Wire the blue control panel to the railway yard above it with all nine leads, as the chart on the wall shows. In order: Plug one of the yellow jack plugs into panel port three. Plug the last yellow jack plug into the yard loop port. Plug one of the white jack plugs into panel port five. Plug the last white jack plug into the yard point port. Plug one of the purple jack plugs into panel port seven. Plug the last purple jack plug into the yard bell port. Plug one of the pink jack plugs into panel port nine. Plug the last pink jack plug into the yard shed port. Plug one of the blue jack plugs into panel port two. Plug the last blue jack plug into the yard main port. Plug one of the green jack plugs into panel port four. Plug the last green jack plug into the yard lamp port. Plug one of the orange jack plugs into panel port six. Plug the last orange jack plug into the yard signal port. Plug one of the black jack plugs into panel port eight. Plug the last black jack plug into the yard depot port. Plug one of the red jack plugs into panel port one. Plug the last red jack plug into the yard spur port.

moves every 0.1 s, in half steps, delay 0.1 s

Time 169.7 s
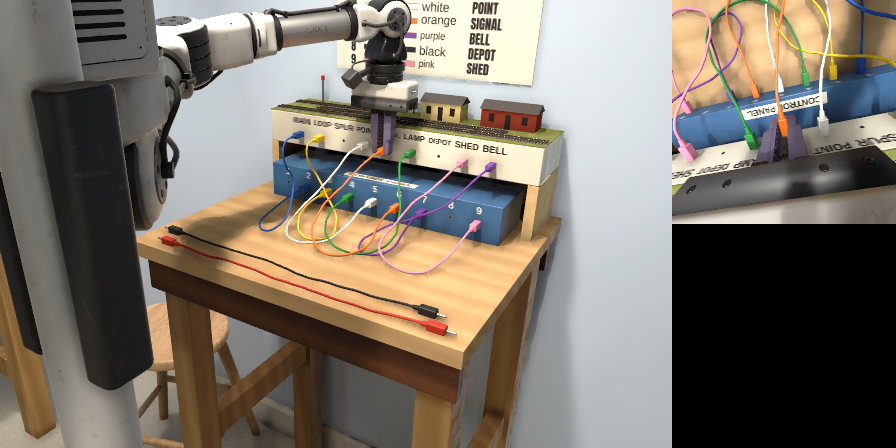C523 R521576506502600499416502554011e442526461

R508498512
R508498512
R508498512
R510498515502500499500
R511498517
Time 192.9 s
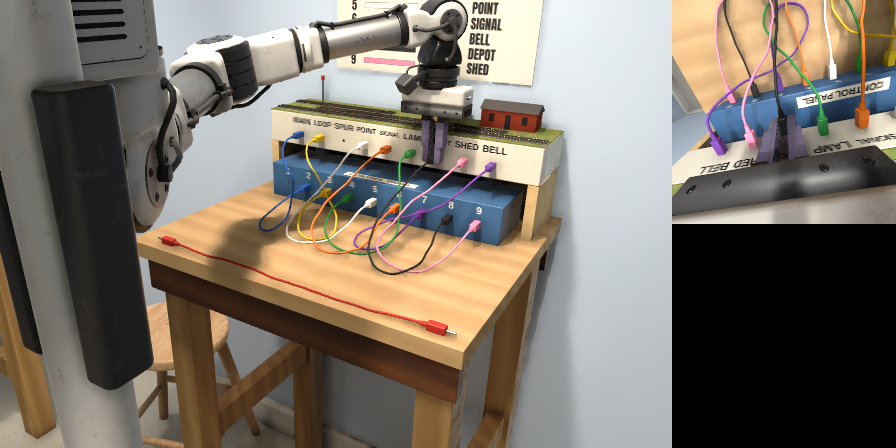C523 R542576493502600500416501554011e458532461

R508500512
R508500512
R508500512
R509500513
R510500515
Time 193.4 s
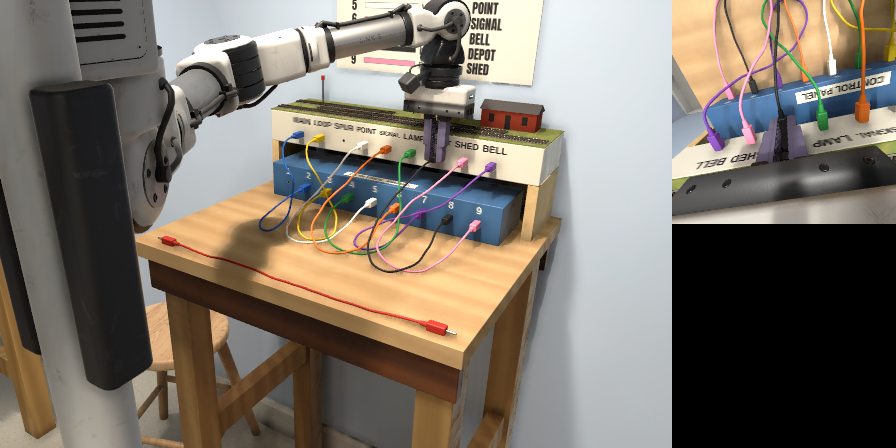C523 R543575494501600499416501554011e460533461

R507500510
R503500505
R501500502e491492501
R499500498
hold
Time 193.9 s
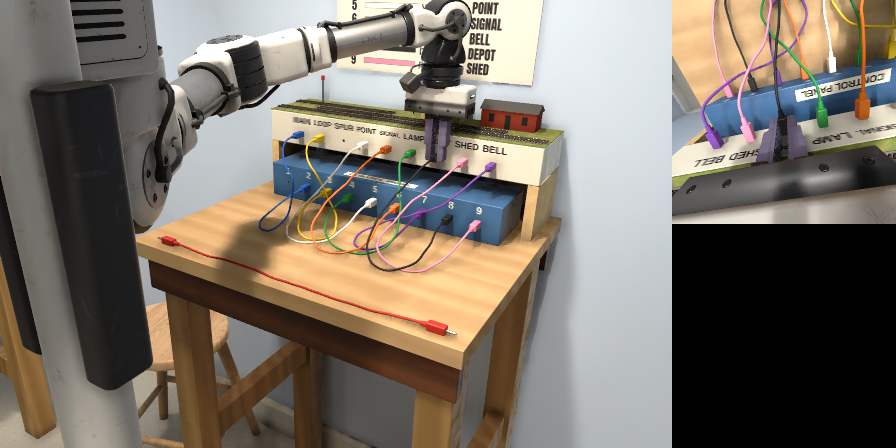C523 R543576495501600499416501554011e460532460

hold
R500500500498500501514
R500500500498500501509
hold
hold
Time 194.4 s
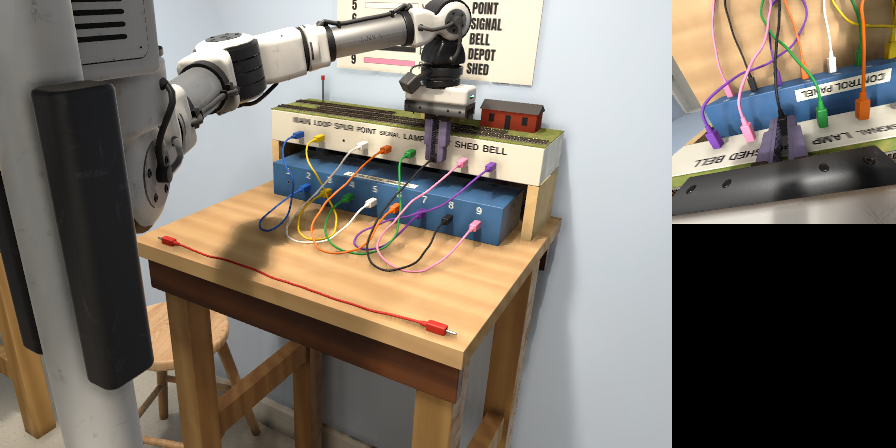C523 R543576495501600500416501554013e460532460

hold
hold
R486478485503494501500
R470458472504488499500
R445460467507478500500
R423482469509470503500e416484503
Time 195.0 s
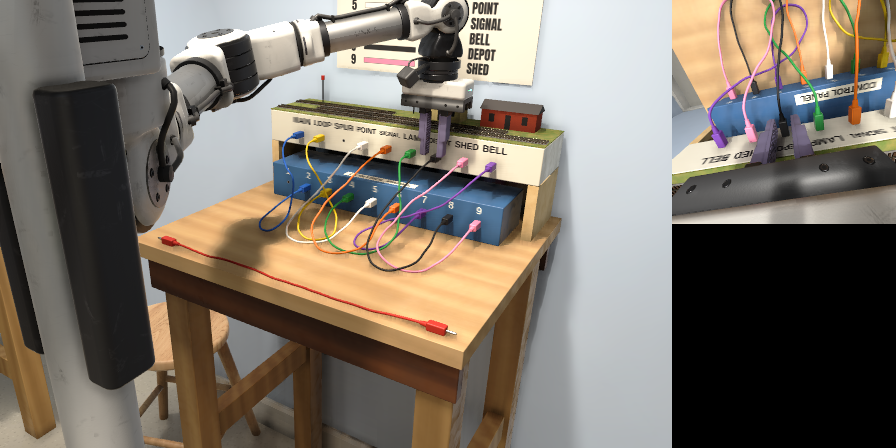C523 R539570491502600502413500549020e452529461

R411500477509466503500e406488499
R407510482509464503500e409494495
R405518483509464503500e411500492
R405522483509464503500e413502488
R406520485509464503500e415504484
